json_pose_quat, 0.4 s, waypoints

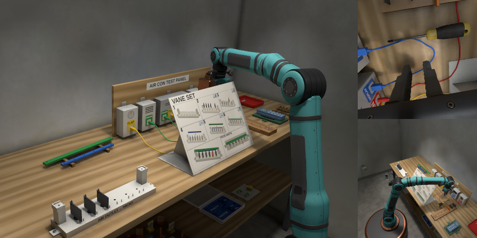R 749 -228 130, 0 1 -100, -99 -14 0, 20. Base. Camera -306 1039 649, 67 -65 -36, -67 -74 6
{"arm": {"position": [0.749, -0.228, 0.130], "rotation": [0.004, -0.756, 0.654, 0.002], "gripper": 0.020}, "base": [0.000, 0.000, 0.000]}

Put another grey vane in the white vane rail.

{"arm": {"position": [0.753, -0.359, 0.108], "rotation": [0.001, -0.729, 0.685, 0.001]}}
